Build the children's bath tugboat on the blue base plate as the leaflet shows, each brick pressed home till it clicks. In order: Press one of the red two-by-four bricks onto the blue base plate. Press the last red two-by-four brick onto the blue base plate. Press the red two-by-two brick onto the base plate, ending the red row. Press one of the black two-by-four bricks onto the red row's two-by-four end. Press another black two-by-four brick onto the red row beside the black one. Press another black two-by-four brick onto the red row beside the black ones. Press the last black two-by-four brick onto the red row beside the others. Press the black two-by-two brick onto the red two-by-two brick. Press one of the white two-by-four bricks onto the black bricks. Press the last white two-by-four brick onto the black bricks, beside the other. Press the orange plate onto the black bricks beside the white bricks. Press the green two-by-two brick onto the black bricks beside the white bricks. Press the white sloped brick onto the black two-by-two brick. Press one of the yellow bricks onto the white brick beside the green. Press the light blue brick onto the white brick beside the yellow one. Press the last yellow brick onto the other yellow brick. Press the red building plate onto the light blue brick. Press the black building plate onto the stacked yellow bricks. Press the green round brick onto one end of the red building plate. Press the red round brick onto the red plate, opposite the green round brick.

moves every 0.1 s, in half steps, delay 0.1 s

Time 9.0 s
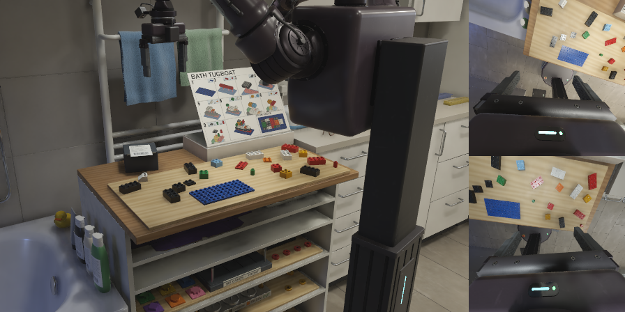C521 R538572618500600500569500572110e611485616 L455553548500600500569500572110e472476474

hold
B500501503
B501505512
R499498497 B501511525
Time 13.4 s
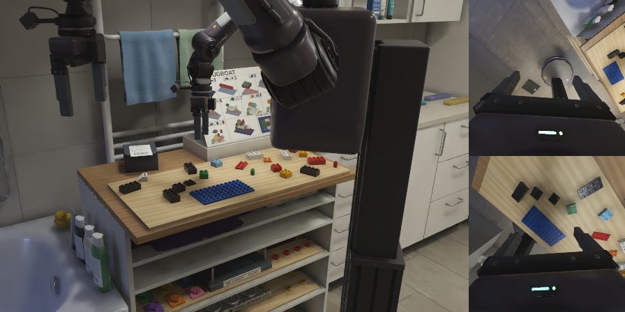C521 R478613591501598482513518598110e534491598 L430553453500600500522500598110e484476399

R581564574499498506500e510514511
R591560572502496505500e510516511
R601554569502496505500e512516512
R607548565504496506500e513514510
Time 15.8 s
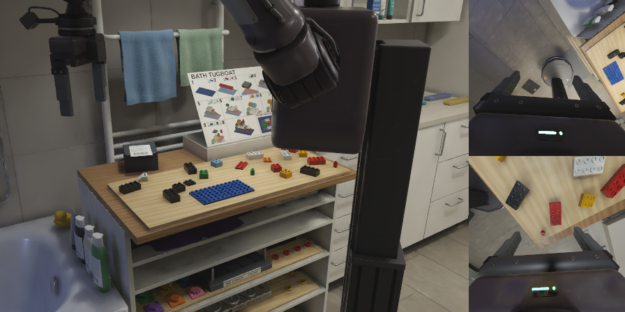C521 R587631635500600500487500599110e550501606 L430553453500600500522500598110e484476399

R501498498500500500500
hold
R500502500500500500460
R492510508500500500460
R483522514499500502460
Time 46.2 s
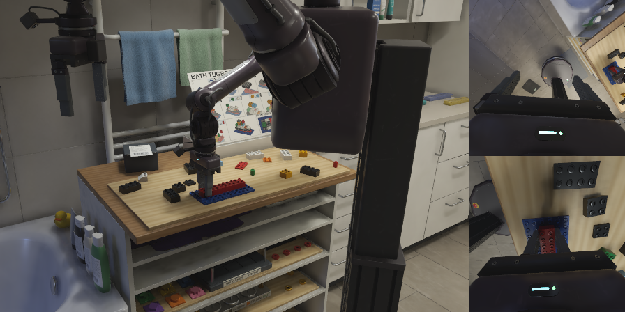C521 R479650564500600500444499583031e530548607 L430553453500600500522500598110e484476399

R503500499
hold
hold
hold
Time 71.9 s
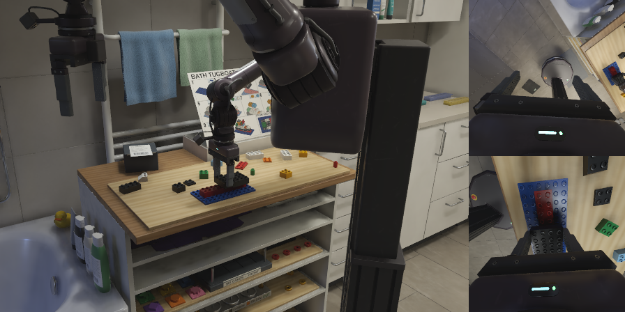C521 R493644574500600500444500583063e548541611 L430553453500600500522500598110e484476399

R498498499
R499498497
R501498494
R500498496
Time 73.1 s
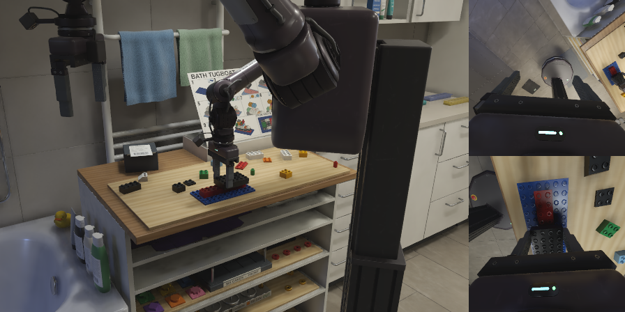C521 R493645573500600500444500583063e547541611 L430553453500600500522500598110e484476399

hold
hold
hold
R503500499500500500516
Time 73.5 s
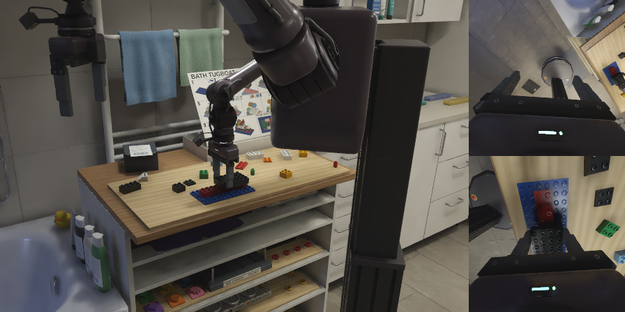C521 R493645574500600500444500583063e547541611 L430553453500600500522500598110e484475399

hold
hold
hold
hold
hold
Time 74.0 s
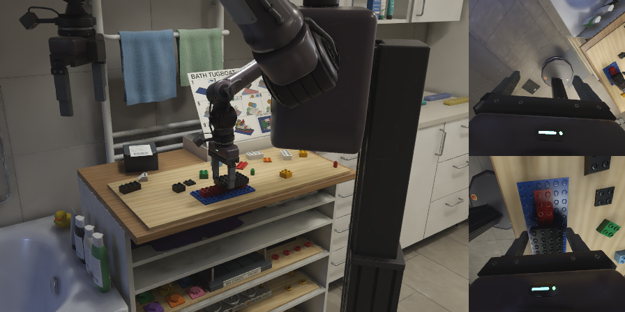C521 R493645574500600500444500583079e547541611 L430553453500600500522500598110e484475399

R501494498
R501480498
R498464499500498500500
R478460499500486500500
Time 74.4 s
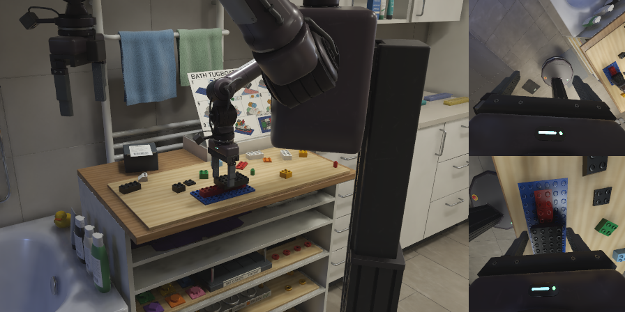C521 R493643574500600500444500583079e548540611 L430553453500600500522500598110e484475399

R457464499500474500500
R444476498500468500500
R442486499501464498500
R441492501503464499500
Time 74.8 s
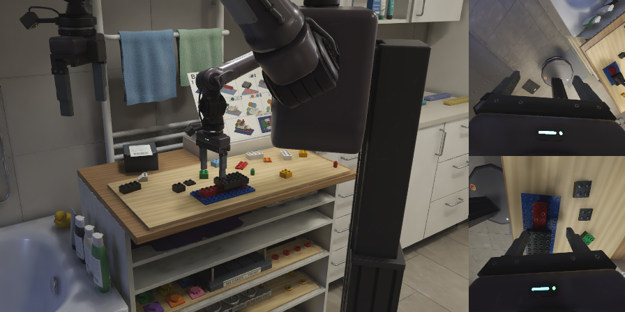C521 R484636574500600499429500570079e543540611 L430553453500600500522500598110e484475399

R442494499502464501500
R446496499499462502500e447502486
R448496499499462502500
R447496501500464500500
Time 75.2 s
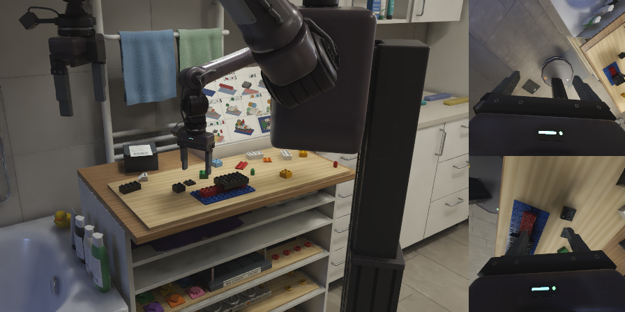C521 R471635574500600500412500547079e532541609 L430553453500600500522500598110e484476399

R447498501500464500500
R448500499502464501500
R448500499502464501500
R450500500500462500500
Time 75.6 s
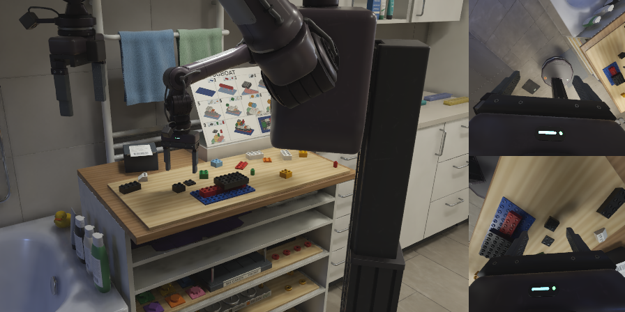C521 R459636575500600500402500521079e522542605 L430553453500600500522500598110e484476399

R450500500499462502500
R450500500501464503500
R448502499502464501500
R448504499500464500500
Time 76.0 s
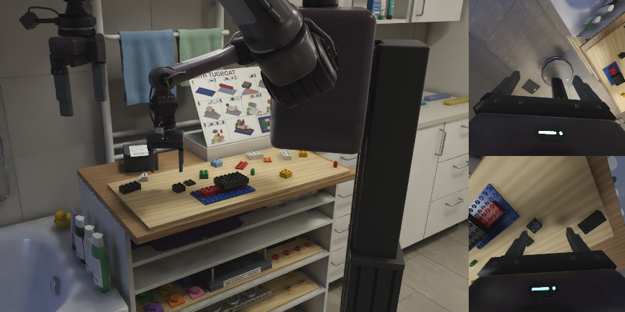C521 R447636575500600500400500492079e513542601 L430553453500600500522500598110e484476399

R448504499500464500500
R445502500501462503500e449492461
R445504500501462503500
R445506500500464500500
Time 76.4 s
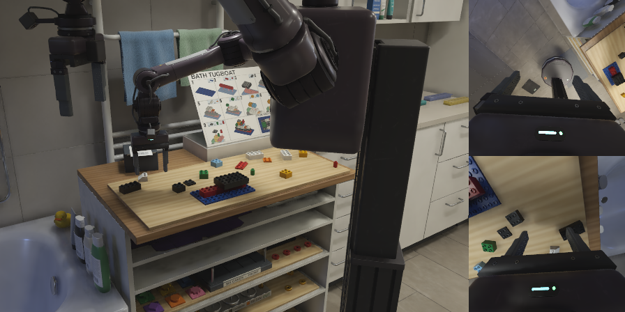C521 R436637575500600500405500468079e503541593 L430553453500600500522500598110e484475399

R445508500500464500500
R445512500502464501500
R450514500502468501500
R464514498499476502500
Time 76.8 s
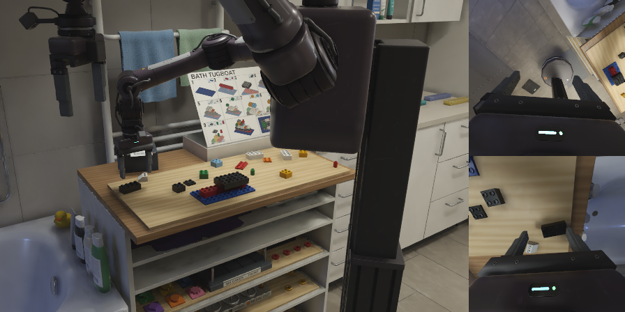C521 R422640576501600500420501440079e492542581 L430553453500600500522500598110e484475399

R479512498499484502500
R493508501
R502500501502498501500
hold
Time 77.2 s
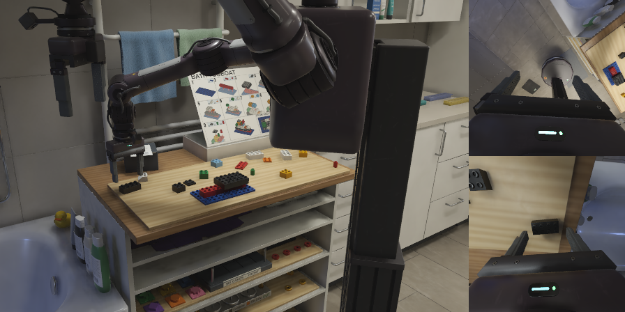C521 R417643576500600500426500433079e486544571 L430553453500600500522500598110e484475398

hold
hold
hold
R507498499
hold
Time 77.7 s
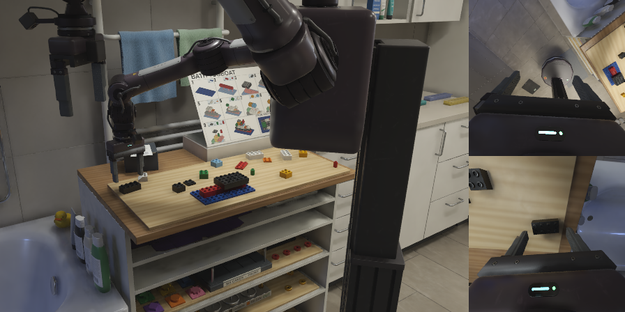C521 R417643576500600500426500432079e486544572 L430553453500600500522500598110e484475398

hold
hold
R507514499
R507532499
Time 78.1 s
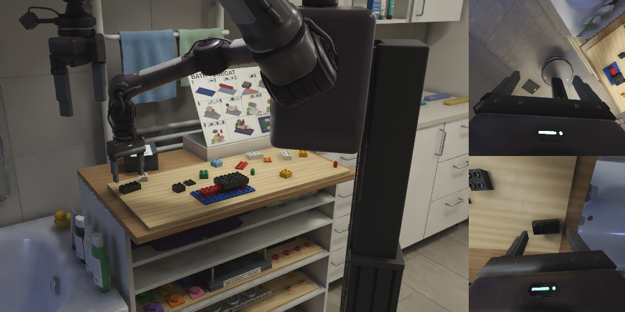C521 R417643576500600500426500433079e487544572 L430553453500600500522500598110e484475398

R507540499
R504534500
R506520501
hold
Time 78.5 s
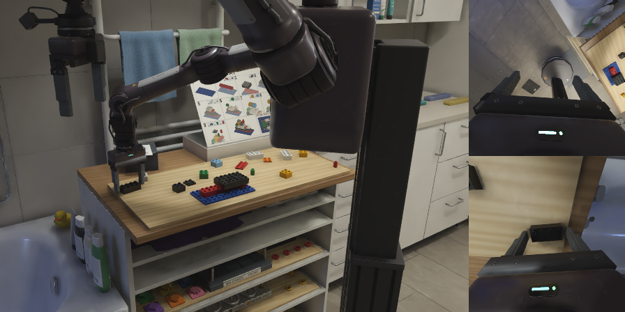C521 R418651576500600500426500433079e485549567 L430553453500600500522500598110e484475398

hold
hold
hold
hold
hold
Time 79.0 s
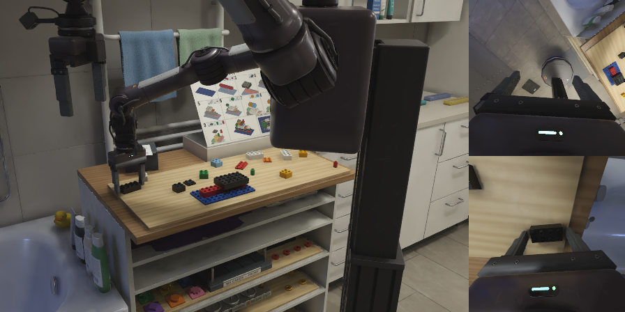C521 R418651576500600500426500433079e485550566 L430553453500600500522500598110e484475398

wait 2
R508496497500500500460
R507496499500500500460
R507498499500500500460
hold
R507498499500500500460
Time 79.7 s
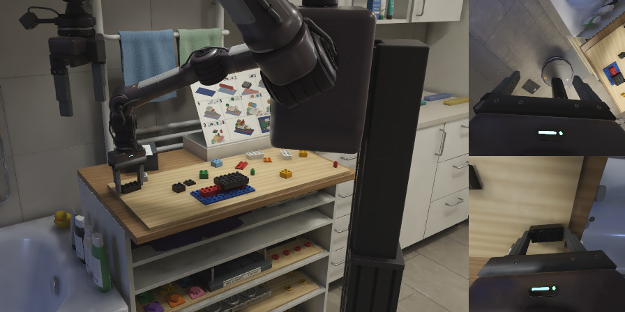C521 R418651576500600500426500433063e485550566 L430553453500600500522500598110e484475398

R507496499499500502490
R509488499499500502490
R509472499500500500490
R520460498500492500500
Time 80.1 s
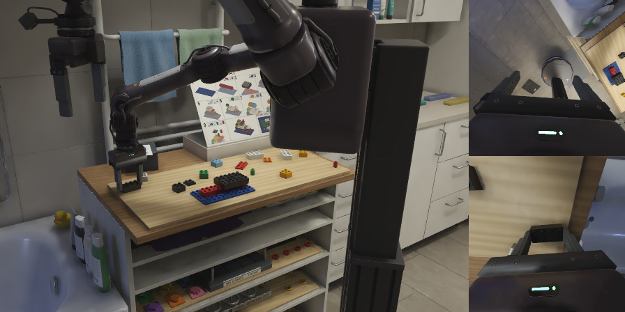C521 R418650576500600500426500432063e486549569 L430553453500600500522500598110e484475398

R539454495500478500500
R554458495500468500500
R564466493498466499500
R567476492499464497500
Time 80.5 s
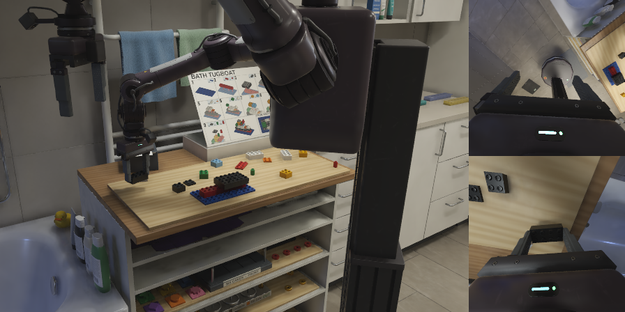C521 R426641575499600500439500420063e493542583 L430553453500600500522500598110e484475398

R562482492501464498500
R560486491500464500500
R560486491500462500500
R562488492498462499500e531482529
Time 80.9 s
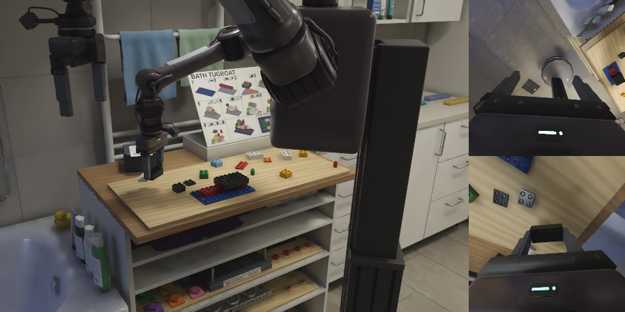C521 R440637574500600500463500407063e503537594 L430553453500600500522500598110e484475399

R561490494498464499500
R560490493500464500500
R560490493500464500500
R560494493501464498500
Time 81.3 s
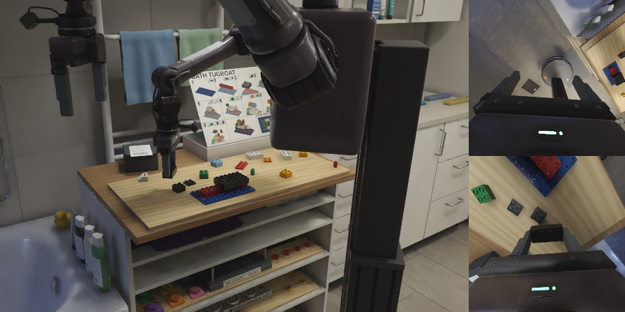C521 R453635572499600500491500400063e512534601 L430553453500600500522500598110e484476399

R560494491501464498500
R560496491500464500500
R562496492500464500500
R564498493500464500500
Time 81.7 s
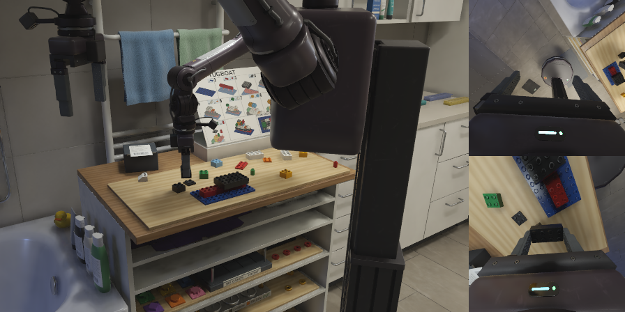C521 R466635571500600500519500402063e521532606 L430553453500600500522500598110e484476399

R564498493500464500500
R567500492498464499500e538492512
R567504492500466500500e539496510
R553510492500474500500
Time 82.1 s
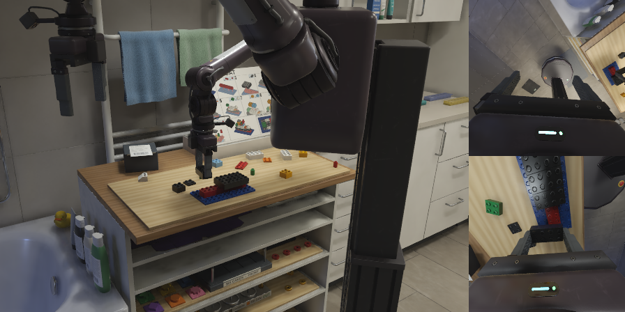C521 R480634569500600500545500411063e531531609 L430553453500600500522500598110e484476399

R537516494501482498500
R521512496501490498500
R508506497500496500500
hold
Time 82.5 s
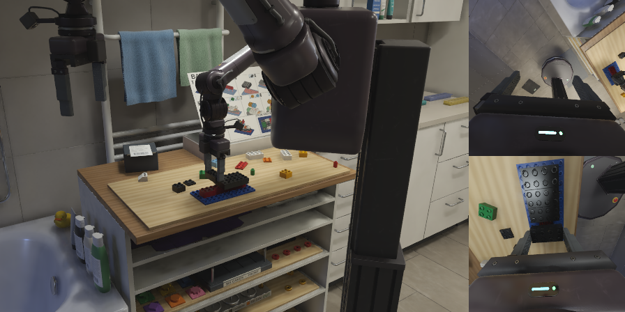C521 R487637569500600500556500417063e536532610 L430553453500600500522500598110e484476399

hold
hold
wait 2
R498498499
hold
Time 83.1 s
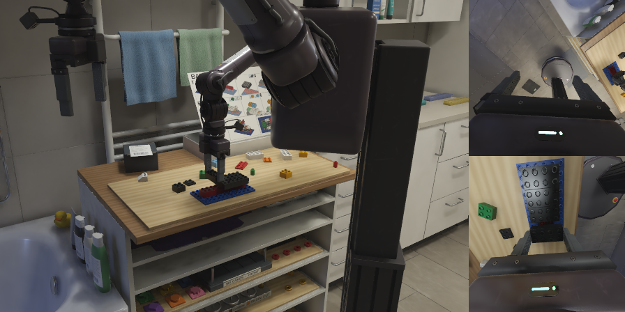C521 R486638569500600500556500417063e536532610 L430553453500600500522500598110e484476399

R498498499
hold
hold
R503512499
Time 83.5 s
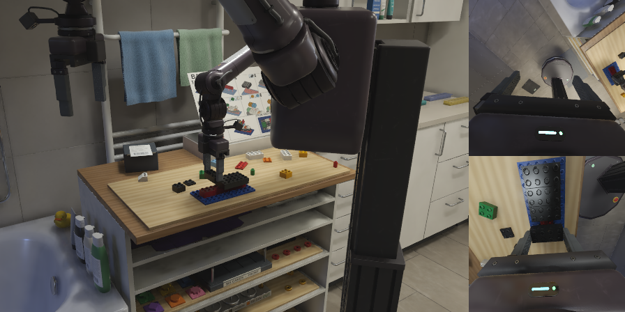C521 R486637569500600500556500417063e536532610 L430553453500600500522500598110e484476399

R504524500
R506526501
R506520501
R506512501
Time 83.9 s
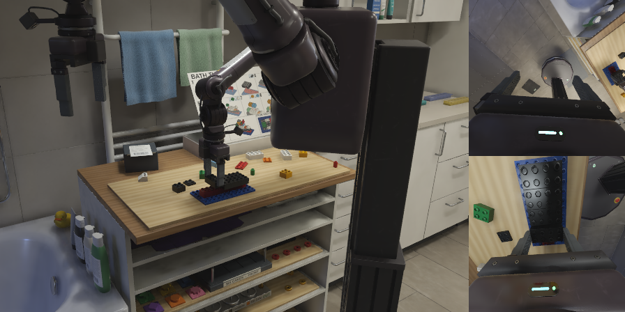C521 R486642569500600500556500417063e535534610 L430553453500600500522500598110e484476399

R504508500
R503504497
hold
R500500500
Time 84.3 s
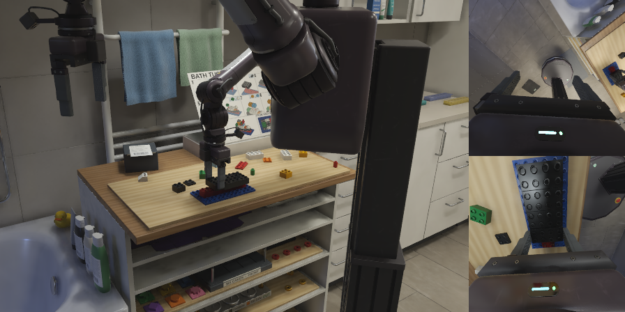C521 R487644569500600500556500417063e534535610 L430553453500600500522500598110e484476399

R499500502
R499498497
R500498496
hold
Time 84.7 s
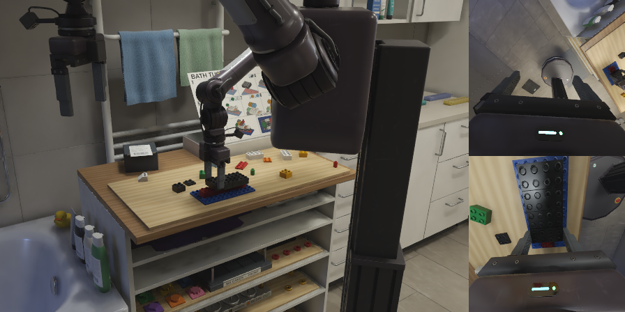C521 R487644569500600500556500417063e534535610 L430553453500600500522500598110e484476399

R498500499
R500504500
R502510501
R504516502
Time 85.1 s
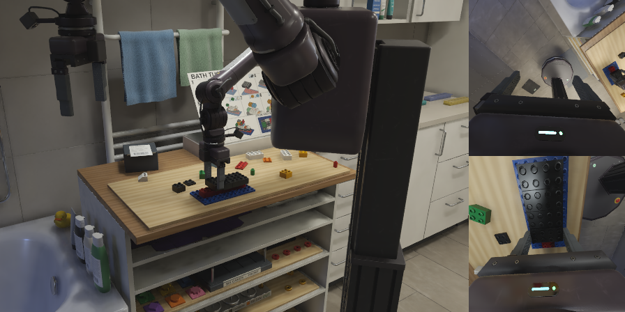C521 R486644569500600500556500417063e534535610 L430553453500600500522500598110e484476399

R504518502
R504508502
R504500502
hold
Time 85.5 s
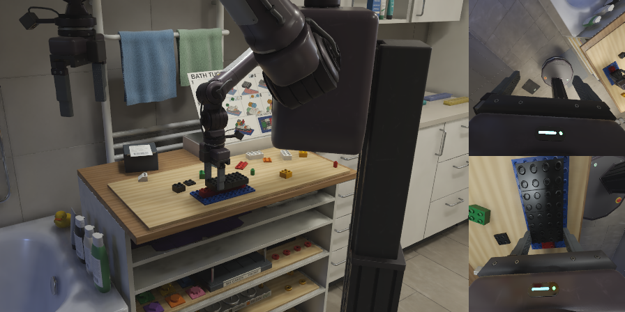C521 R486645569500600500556500417063e534535610 L430553453500600500522500598110e484476399

hold
hold
hold
R504500500500500500510
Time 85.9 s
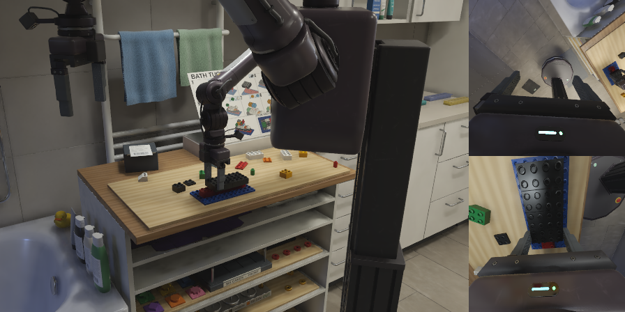C521 R486645569500600500556500417063e534535610 L430553453500600500522500598110e484476399

hold
hold
hold
hold
hold
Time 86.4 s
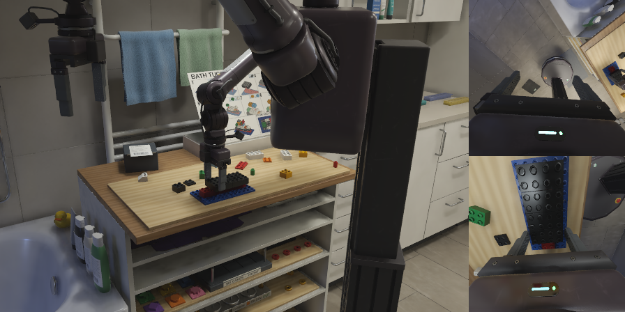C521 R487645569500600500556500417073e534535610 L430553453500600500522500598110e484476399

R501494498
R501482498
R496468500
R470460504500496500500
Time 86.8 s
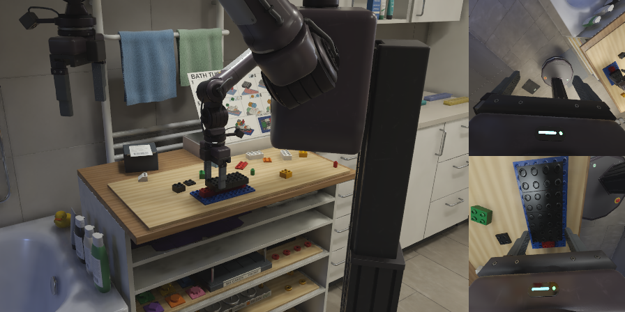C521 R487643569500600500555500417073e535535610 L430553453500600500522500598110e484476399

R441460510500494500500e460480492
R419476517500492500500
R406492521500488500500
R409508520500488500500
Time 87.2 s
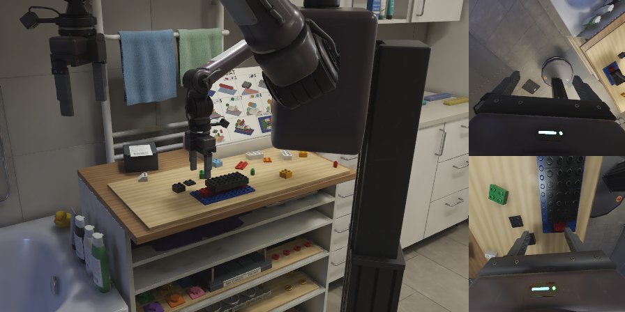C521 R473636573500600500560500420073e529531609 L430553453500600500522500598110e484476399

R420518518502490501500
R450524511502494501500
R476526505
R493516501500498500500
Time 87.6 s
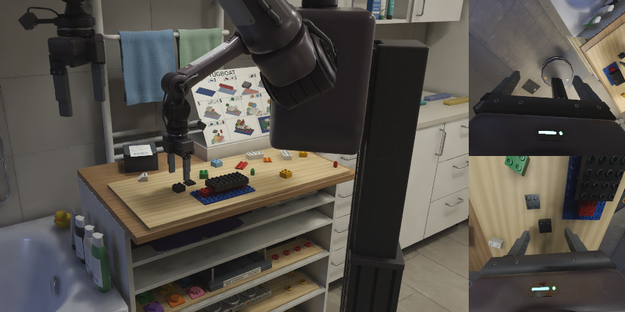C521 R458641576500600500565500424073e516533603 L430553453500600500522500598110e484476399

R500504500
hold
hold
R501498498499500502474
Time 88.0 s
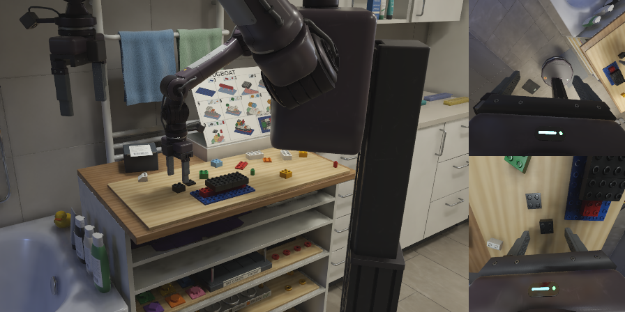C521 R457643576500600500565500424073e515534602 L430553453500600500522500598110e484476399

hold
R503498499
hold
hold
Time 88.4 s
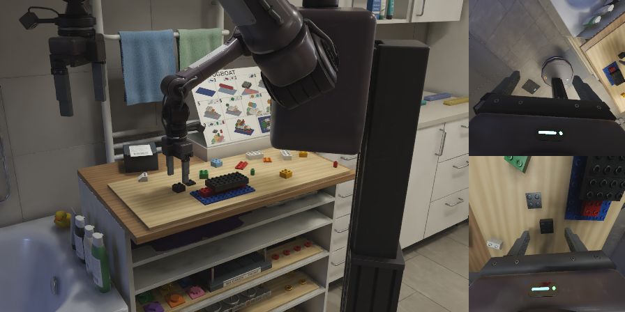C521 R457643576500600500565500424073e515534603 L430553453500600500522500598110e484476399

hold
R503502499
R503516499
R503530499
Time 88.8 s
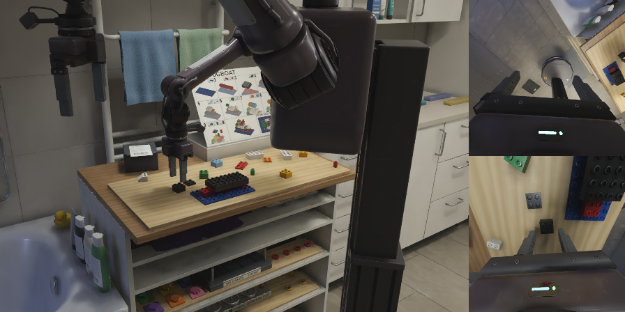C521 R457643577500600500565500424047e515534603 L430553453500600500522500598110e484476399

R503538499
R502534501
R503520499
R503506499502502501500
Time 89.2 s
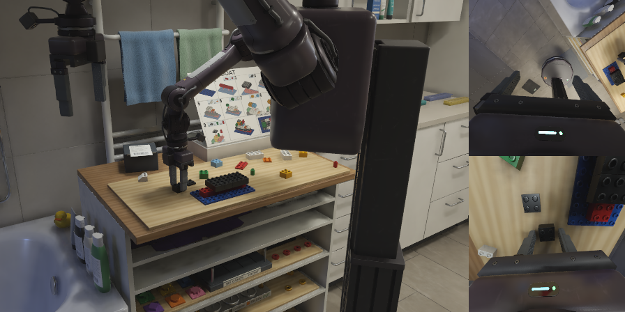C521 R457651577500600499565500424047e513538601 L430553453500600500522500598110e484476399

R503498499
R503496499500500500500
hold
R503498499500500500460
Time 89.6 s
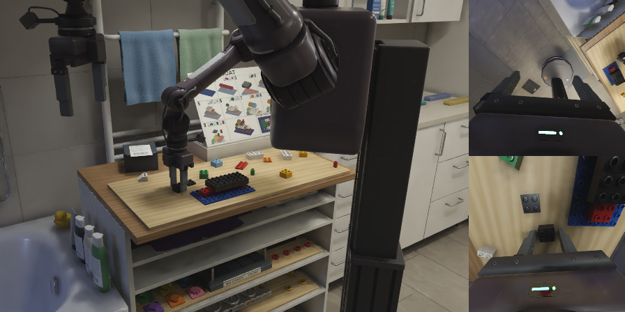C521 R457651577500600500565500424047e513538601 L430553453500600500522500598110e484476399

R501500498500500500460
R501498498500500500460
R503498499
R503498499500500500462
hold
